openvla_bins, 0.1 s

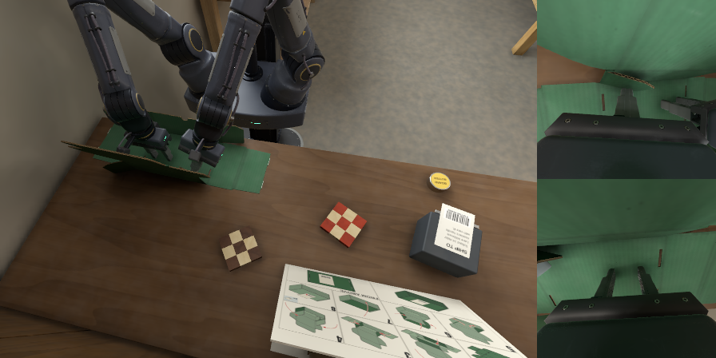R -337 -74 831, 4 46 89, -97 -18 14, 40. L -221 -26 785, -41 61 68, -88 -45 -12, 0. Base. Camera 1548, -4 -45 -89

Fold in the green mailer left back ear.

128 128 128 128 128 128 93 128 128 128 128 128 128 0 128 128 128
